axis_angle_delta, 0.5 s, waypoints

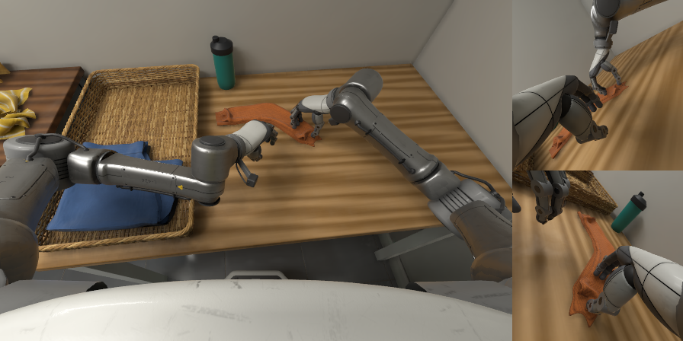R 628 -161 807, 0 0 -100, 67 74 0, 52, tips 13 17 134, 25 85 136, 7 85 135, -12 85 131. L 514 -25 850, 31 -22 -93, -76 53 -38, 38, tips 14 -23 134, 25 -77 135, 7 -78 135, -11 -78 132. Base. Head 0 58. Camera 124 0 1360, 53 0 -85, 0 -100 0

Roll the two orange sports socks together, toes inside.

right position: 0.0 0.0 -0.7; gripper: 5.2; thumb: 0.0 0.1 0.0; index: 0.0 -0.1 0.0; middle: 0.0 -0.1 0.0; ring: 0.0 -0.1 0.0
left gripper: 3.8; thumb: 0.0 0.0 0.0; index: 0.0 0.0 0.0; middle: 0.0 0.1 0.0; ring: 0.0 0.0 0.0
base: 0.0 0.0 0.0
